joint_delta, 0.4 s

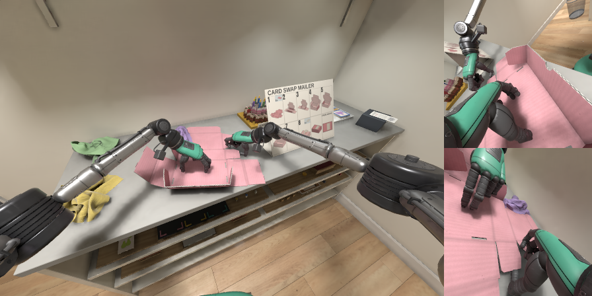R joints 76 35 -82 61 113 -35 -50, 664 -129 10, 16 18 -97, 58 78 24, 32, tips 14 14 108, 16 78 108, 6 44 74, -10 40 66, -21 39 60. L joints 66 24 -58 69 85 -74 -59, 560 55 19, 2 5 -100, 1 100 5, 77, tips 15 0 125, 24 -92 125, 6 -93 125, -10 -41 66, -22 -39 60. Torso joints 230. Base. Head -6 33. Camera 146 -9 489, 75 -8 -66, -10 -99 1

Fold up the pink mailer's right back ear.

R495517528540519522494495t504505498i500500500m500500500r500501500l500501500 L503484484474485498500510t500500500i501499500m498482500r500500500l500499500 B500500500 E501500
